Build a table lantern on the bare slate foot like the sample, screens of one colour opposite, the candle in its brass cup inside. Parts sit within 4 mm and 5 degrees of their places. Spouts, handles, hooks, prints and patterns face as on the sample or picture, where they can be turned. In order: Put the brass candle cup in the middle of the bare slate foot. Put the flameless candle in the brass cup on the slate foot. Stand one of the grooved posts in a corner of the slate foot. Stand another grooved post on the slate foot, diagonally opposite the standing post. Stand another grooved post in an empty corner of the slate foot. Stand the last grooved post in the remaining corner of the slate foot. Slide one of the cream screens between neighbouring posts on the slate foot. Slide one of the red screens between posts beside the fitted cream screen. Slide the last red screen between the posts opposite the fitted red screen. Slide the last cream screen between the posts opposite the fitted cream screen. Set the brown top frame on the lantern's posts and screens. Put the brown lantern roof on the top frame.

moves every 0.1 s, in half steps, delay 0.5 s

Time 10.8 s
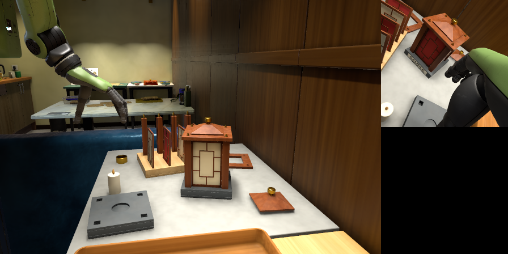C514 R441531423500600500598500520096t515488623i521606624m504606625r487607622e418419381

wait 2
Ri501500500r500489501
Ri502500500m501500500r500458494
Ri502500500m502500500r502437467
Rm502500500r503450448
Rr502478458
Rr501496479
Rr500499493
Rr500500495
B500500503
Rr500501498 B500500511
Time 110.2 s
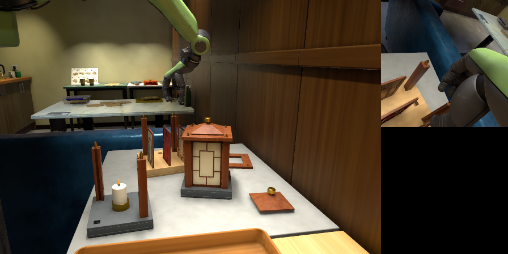C514 R486528494500600501421499562037t515521624i523573625m506573625r490540566e459433459

R496500522500518500500
R496500528498524500500
R496500536498528500500
R495498540500532500500
R495498540502534500500
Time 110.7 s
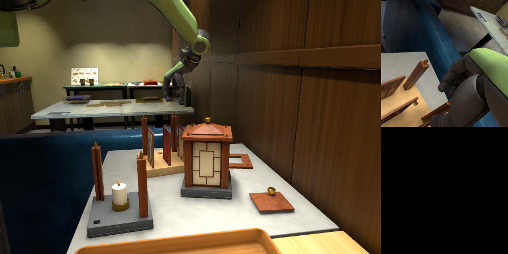C514 R486528495500600501424500565037t515521624i523573625m506573625r490540566e459433458

R495500538502534500500
R495500538500534500500
R494500536500532500500
R496498532502526500500
R496498524502522500500
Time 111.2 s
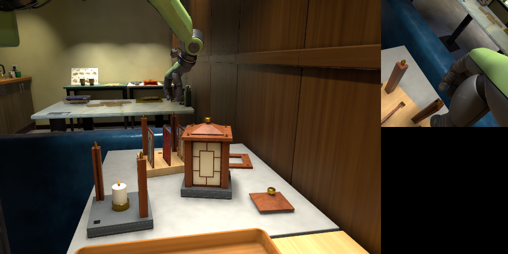C514 R485528504500600500444500583037t515521624i523573625m506573625r490540566e459431456

R497498516502516500500
R497500510500510500500
hold
hold
hold
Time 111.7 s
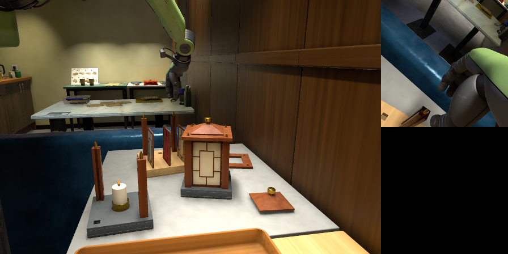C514 R484528513500600500468500595037t515521624i523573625m506573625r490540566e458429454

R498504500
R498514500e500516498
R500530500e500532498
R502546502e500542498
R502556502e500548498
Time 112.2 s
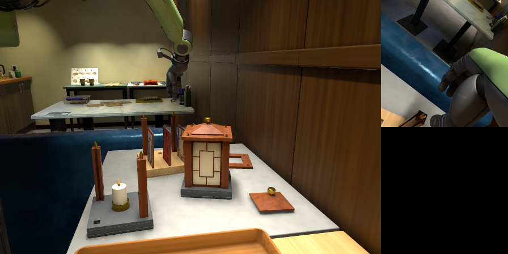C514 R483528514500600500472500596037t515521624i523573625m506573625r490540566e458429454

R500556502e500548498
R500552502e500546498
R502546502e500544498
R502546502e500546498
R502540504502500502500e500544498
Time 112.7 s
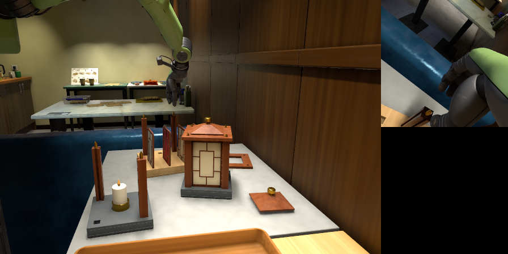C514 R483537514501600500473500596037t515521624i523573625m506573625r490540566e458437454

R502526504e500534500
hold
hold
hold
R498500498
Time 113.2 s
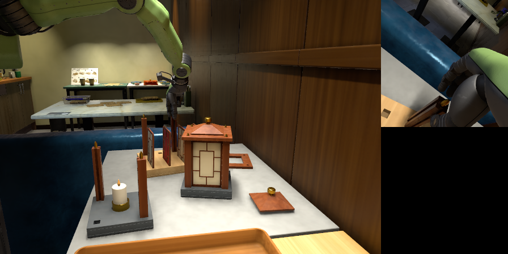C514 R483549514500600500473500596037t515521624i523573625m506573625r490540566e458450454

hold
Rt500505500i500496500m500495500
hold
Rt500505500i500496500m500495500
Rt500504500i500496500m500495500
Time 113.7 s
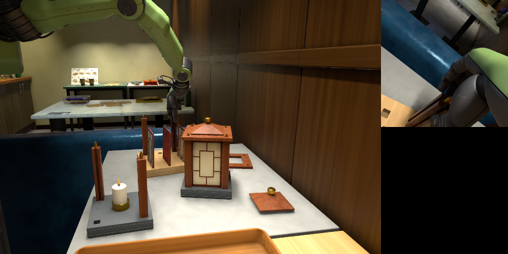C514 R483550514500600501473499596037t515521624i523573625m506573625r490540566e458452454

Rt500504500i501496500m500495500
Rt500504500i500496500m500495500
Rt500504500i500496500m500494500
Rt500504500i500496500m500495500
Rt500499500i500496500m500499500
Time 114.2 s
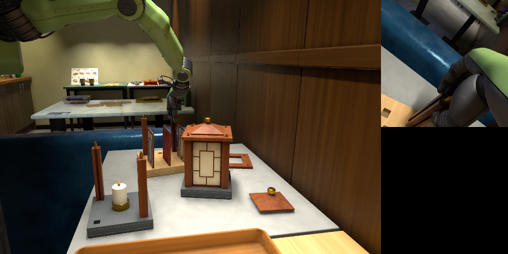C514 R483550514500600501473499596026t515526624i523568625m506567626r490540566e458452454

Ri500495500
Rt500509498i500498499m500495498
Rt501518495i499496498m500491496r500500497
Rt503525492i498493497m499489495
Ri498491497m499489495r500500497
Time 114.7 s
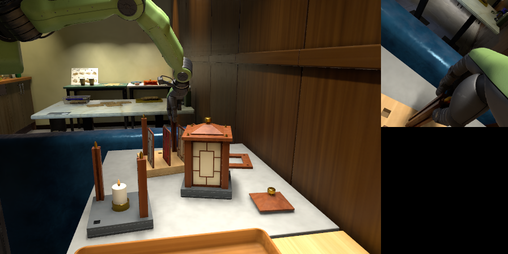C514 R483550514500600501473499596017t515529625i524562625m506561626r490540566e458452454

Rm499488495r500500497
Rt501521493i499490497
Rr500500497
hold
Rt501521492r500501497
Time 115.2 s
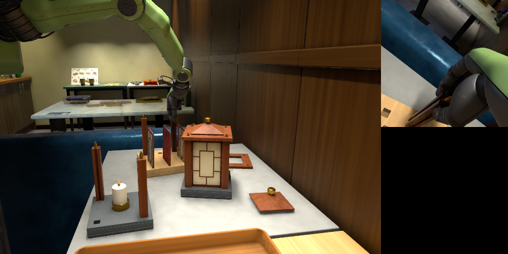C514 R483550514500600501473499596014t516532624i523561625m506560626r490540563e458452454

R500498500
R500488500e500488500
R498472500r500501498e500472500
R498458500e500458500
R498448500e500454502
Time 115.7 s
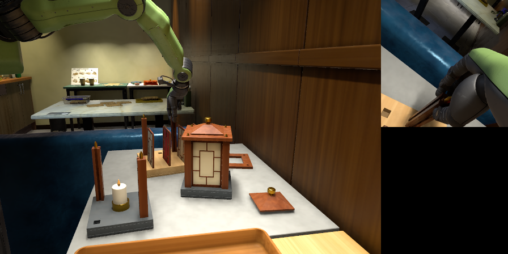C514 R483550514500600501473499596014t515531624i523561625m506560626r490541559e458452454

R498442500e500452502
R498444500e500454502
R498448498e500454500
R498452498e500456500
R498452498e500456500
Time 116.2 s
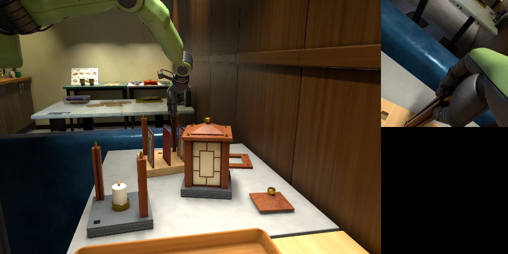C514 R483542514500600501473499596014t515532624i523561625m506560626r490542556e458444454

R496452498e500456500
R496456498e500456500
R498468498e500462500
R498484498e500478500
hold
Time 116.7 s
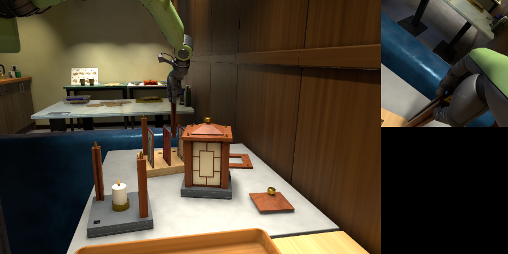C514 R484529515499600501472499596014t515532624i523561625m506560626r490542556e458431454

hold
hold
hold
R498494498502496502500
R494488494502492506500
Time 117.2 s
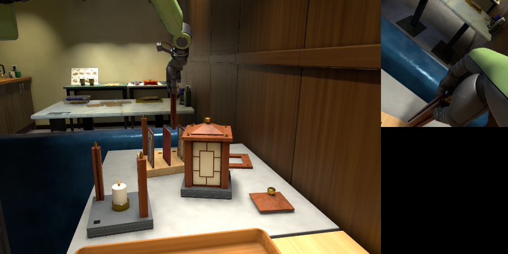C514 R483522514500600500473500596014t515532624i523561625m506560626r490542556e458424454

R493482489503486510500
R491478485505482512500
R487474481507480515500
R486470477507478517500
R484470475505478516500
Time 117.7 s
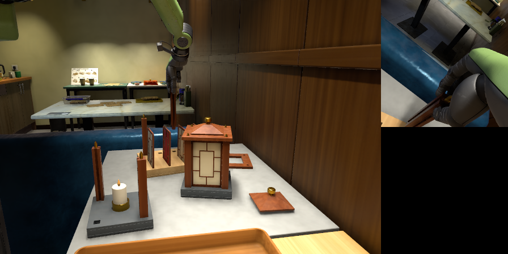C514 R483522514498600501470498595014t515532624i523561625m506560626r490542556e458424454

R482474473505478514500
R484480475505480512500
R486484477503484510500
R489490483501488508500
R491496489502492504500
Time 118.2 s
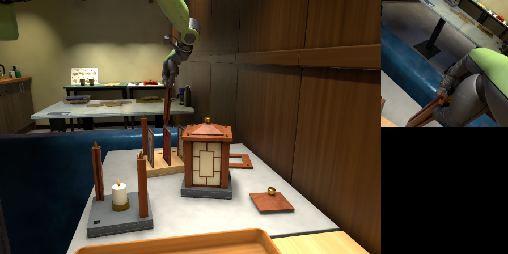C514 R479514508484599505454488588014t515532624i523561625m506560626r490542556e458425452

R494498496
hold
hold
B500500497
B500500486
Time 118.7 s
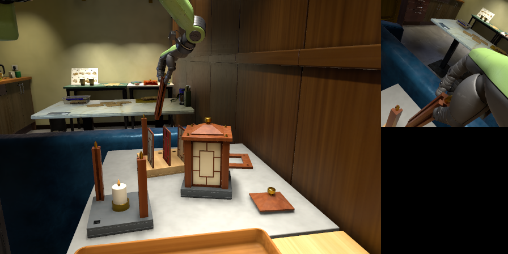C514 R476511503475597506444481580014t515532624i523561625m506560626r490542556e458426451

B500500470
R500500496 B500500454
Rt500520493r500501500 B500500442
R500498494 B500500434
B500500430
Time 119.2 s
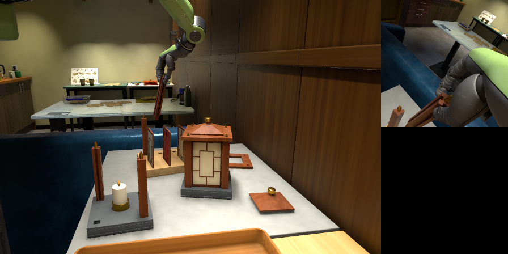C514 R476511501475597506444481581014t515532624i523561625m506560626r490542556e458426449

R498498500500500500500 B500500428
B500500429
B500500436
B500500446
B500500458
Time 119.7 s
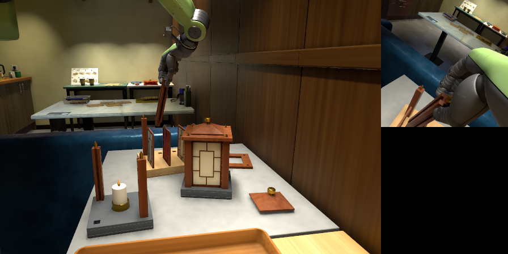C514 R480511468477597511463481591014t515532624i523561625m506560626r490543556e451426422

R500500504 B500500472
R500500506 B500500488
R500498506
hold
hold
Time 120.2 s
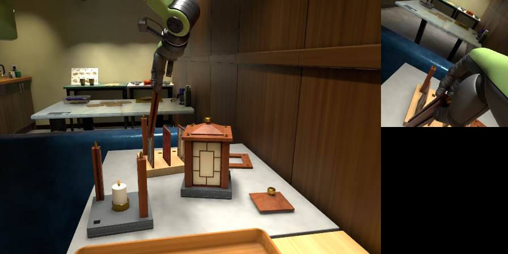C514 R477511435480597516484480597014t515532624i523561625m506560626r490543556e439426396

hold
hold
R492500495502496500500
R483504491504490502500
R473516482506484500500
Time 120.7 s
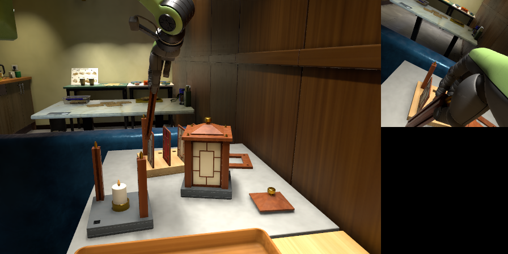C514 R476511432480597517486481597014t515532624i523561625m506560626r490543556e437426394

R466530476504482498500
R466554476501486492500
R471572480495492486500
R479580487489498481500
R485580491483500479500
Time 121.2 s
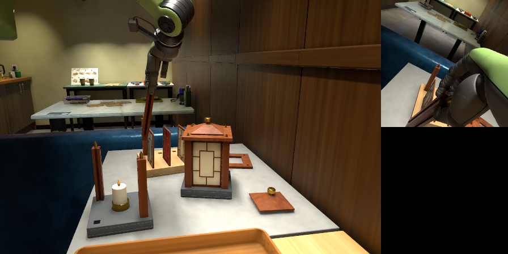C514 R473512430479596518480478595014t515532624i523561625m506560626r490543556e437427394

R486566493485500481500
R490550493487500485500
R492534493491502489500
R494522496494500494500
hold
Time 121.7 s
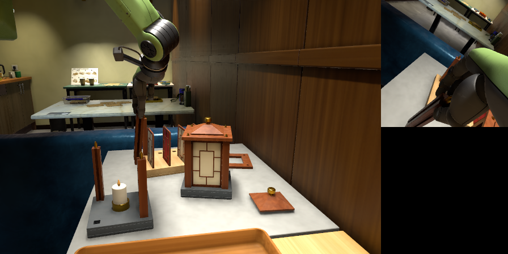C514 R466531425490599510471487595014t515532624i523561625m506560626r490543556e437431392

hold
R502500502500500500500t502520494m500487494
hold
hold
R500502500500502498500
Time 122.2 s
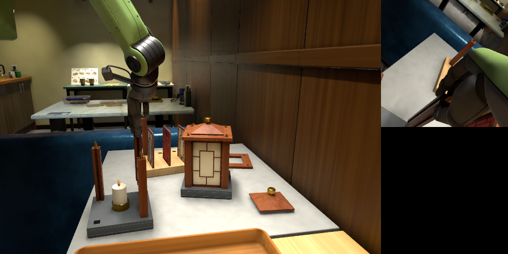C514 R465539423499600503470497595014t515532624i523561625m506560626r490543556e437433392

R500504502498504498500
hold
R500500500
hold
R500500500
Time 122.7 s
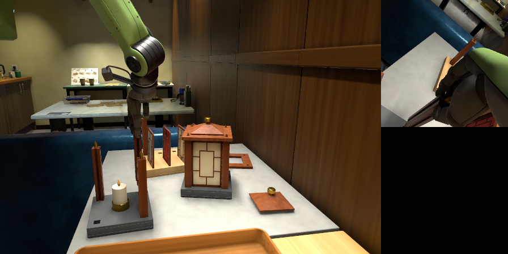C514 R465540423500600503471497596014t515531625i523560625m507560626r490543556e436433392

hold
R500504502498502500500
R500506502496502498500
hold
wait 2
R500504500
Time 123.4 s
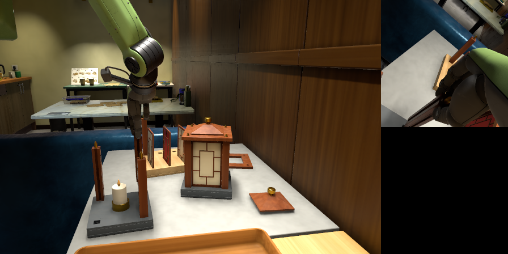C514 R465540423500600502472498596014t515531625i523560625m507560626r490543556e436433392

R500516500e502516502
R500532500e502530502
R502536502e502536502
R502528502e502528502
R500512500
R498504498
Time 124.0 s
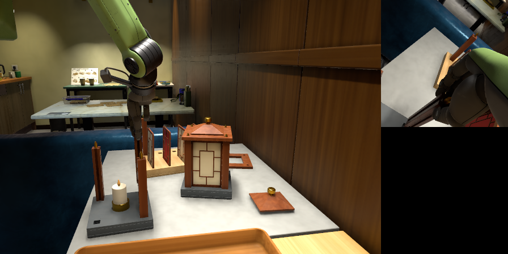C514 R465542424501600500473500596014t515531625i523560625m507560626r490543556e437434392

Rt502521493i499492497
hold
hold
Rt502515495i499494498m498491496
Rt500504499i500498500m499497499
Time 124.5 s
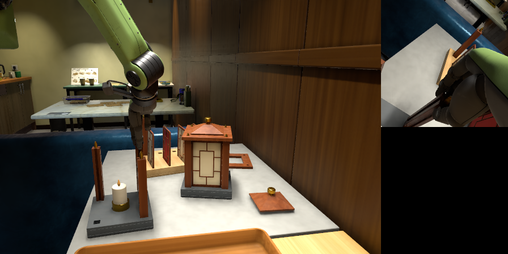C514 R465547424501600500473500596014t515531625i523560625m507560625r490543556e437440392

Rt500499500i500501500m500501500
Rt500498500i500502500m501502500
Rt500497500i500504500m501503500
Rt500496500i500505500m501505500
Rt500496500i500506500m500507500r500498505
Rt500498500i500503500m499505500r500499505
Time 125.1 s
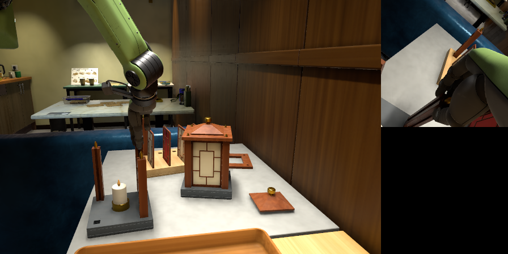C514 R465548424501600500473500596016t515530625i524561625m507560625r490543556e437440392

Rr500499505
Rr500499505
Ri500501501r500499505
hold
hold
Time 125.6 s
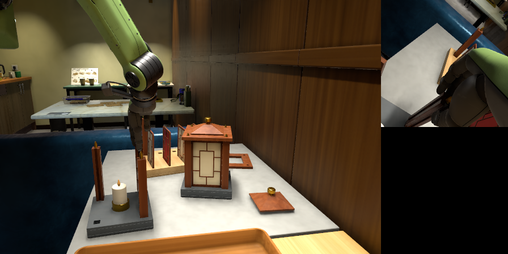C514 R465548424501600500473500596028t515525625i524568625m507568625r490541560e437440392

hold
R500494502
R500482500e502482502
R500468500e502468502
R498464500e500464500
R498476502e500474500
